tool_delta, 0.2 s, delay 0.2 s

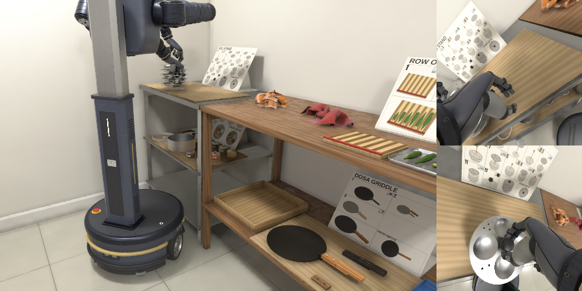R -271 141 1979, -21 98 -1, 98 21 8, 26, tips 15 26 124, 24 67 125, 6 67 125, -10 43 56, -22 42 51. L -228 231 1788, 0 100 0, -86 0 -51, 22, tips 15 -28 124, 23 -65 126, 6 -65 125, -10 -40 66, -21 -39 59. Base. Camera 1168, 1 33 95, 100 -2 0

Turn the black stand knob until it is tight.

R499500499500508544485t505525492i498488497m500489496r499500500l500500500 L500500500500500500501t500500500i500500500m500500500l500500500 B500500500
